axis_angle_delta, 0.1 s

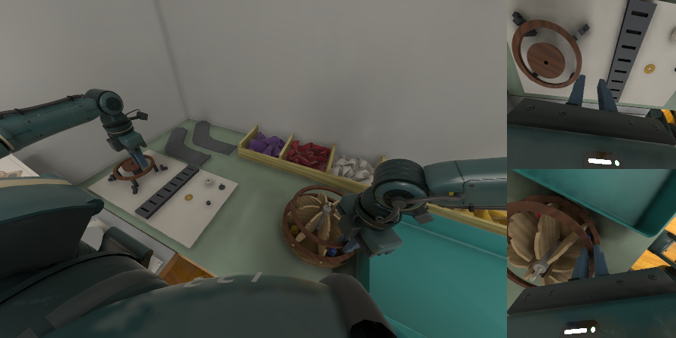R 354 -86 925, 0 0 -100, -81 -59 0, 10. L 335 583 941, 0 0 -100, -10 -99 0, 24. Base. Head 26 43. Camera 104 36 1324, 66 32 -68, 44 -90 0

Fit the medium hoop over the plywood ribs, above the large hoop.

right position: 0.0 0.0 -0.2; rotation: 0.20 -0.87 0.45 0.2; gripper: 0.0
left position: 0.2 2.6 -2.3; rotation: -0.26 0.61 -0.75 0.3
base: 0.0 0.0 0.0
head: -0.1 -0.2
